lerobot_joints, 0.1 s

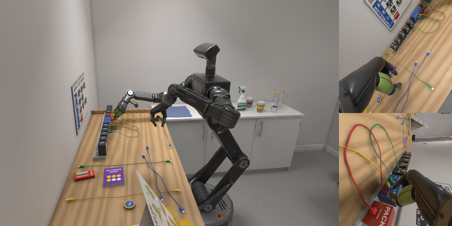R joints 44 33 -22 64 83 -63 -115, 659 -275 89, 73 4 -69, -7 100 -1, 5, tips 19 34 124, 15 63 126, 6 45 63, -10 43 56, -22 41 51. L joints 84 79 -66 122 87 -76 18, 414 299 260, -6 6 -100, -90 43 8, 13, tips 15 -27 125, 15 -66 126, 7 -44 74, -10 -40 66, -21 -39 60. Torso joints 440. Base. Camera 623 1499 781, -20 -91 -35, -98 21 3
{"right_j1.pos": 44.4, "right_j2.pos": 33.0, "right_j3.pos": -21.8, "right_j4.pos": 63.6, "right_j5.pos": 82.6, "right_j6.pos": -63.3, "right_j7.pos": -115.3, "right_grip.pos": 5, "right_thumb_x.pos": 18.7, "right_thumb_y.pos": 33.7, "right_thumb_z.pos": 123.7, "right_index_x.pos": 15.1, "right_index_y.pos": 62.8, "right_index_z.pos": 125.8, "right_middle_x.pos": 6.5, "right_middle_y.pos": 45.0, "right_middle_z.pos": 63.2, "right_ring_x.pos": -9.9, "right_ring_y.pos": 43.1, "right_ring_z.pos": 55.8, "right_little_x.pos": -21.8, "right_little_y.pos": 41.3, "right_little_z.pos": 50.9, "left_j1.pos": 84.5, "left_j2.pos": 78.5, "left_j3.pos": -65.8, "left_j4.pos": 121.8, "left_j5.pos": 87.5, "left_j6.pos": -76.0, "left_j7.pos": 17.5, "left_grip.pos": 14, "left_thumb_x.pos": 15.1, "left_thumb_y.pos": -26.7, "left_thumb_z.pos": 124.7, "left_index_x.pos": 15.3, "left_index_y.pos": -66.3, "left_index_z.pos": 125.7, "left_middle_x.pos": 6.7, "left_middle_y.pos": -43.9, "left_middle_z.pos": 73.7, "left_ring_x.pos": -10.0, "left_ring_y.pos": -40.5, "left_ring_z.pos": 66.1, "left_little_x.pos": -21.4, "left_little_y.pos": -38.6, "left_little_z.pos": 59.9, "t1.pos": 439.6, "forward.pos": 0.0, "left.pos": 0.0, "turn_left.pos": 0.0}

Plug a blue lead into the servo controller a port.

{"right_j1.pos": 39.9, "right_j2.pos": 37.7, "right_j3.pos": -17.7, "right_j4.pos": 73.2, "right_j5.pos": 86.6, "right_j6.pos": -65.1, "right_j7.pos": -112.4, "right_grip.pos": 7, "right_thumb_x.pos": 15.7, "right_thumb_y.pos": 31.7, "right_thumb_z.pos": 124.7, "right_index_x.pos": 14.8, "right_index_y.pos": 62.9, "right_index_z.pos": 125.7, "right_middle_x.pos": 6.5, "right_middle_y.pos": 45.0, "right_middle_z.pos": 68.2, "right_ring_x.pos": -9.9, "right_ring_y.pos": 42.1, "right_ring_z.pos": 60.8, "right_little_x.pos": -21.7, "right_little_y.pos": 39.5, "right_little_z.pos": 55.7, "left_j1.pos": 78.7, "left_j2.pos": 77.2, "left_j3.pos": -68.6, "left_j4.pos": 127.5, "left_j5.pos": 75.6, "left_j6.pos": -65.1, "left_j7.pos": 19.5, "left_grip.pos": 14, "left_thumb_x.pos": 15.3, "left_thumb_y.pos": -26.6, "left_thumb_z.pos": 124.7, "left_index_x.pos": 15.2, "left_index_y.pos": -66.6, "left_index_z.pos": 125.7, "left_middle_x.pos": 6.6, "left_middle_y.pos": -44.0, "left_middle_z.pos": 73.5, "left_ring_x.pos": -10.0, "left_ring_y.pos": -40.5, "left_ring_z.pos": 66.2, "left_little_x.pos": -21.2, "left_little_y.pos": -38.6, "left_little_z.pos": 60.0, "t1.pos": 439.6, "forward.pos": -0.1, "left.pos": 0.0, "turn_left.pos": 0.0}
